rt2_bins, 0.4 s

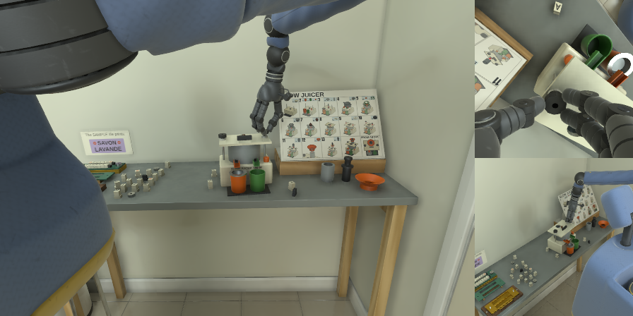R 833 -324 211, 13 17 -98, -77 63 1, 21, tips 0 -23 176, 15 20 178, -15 20 178. Base. Camera -116 -451 426, 91 24 -33, 24 -97 -4

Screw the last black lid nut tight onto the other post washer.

0 128 128 127 128 128 128 245 128 130 128 128 127 128 128 127 128 128 128 128
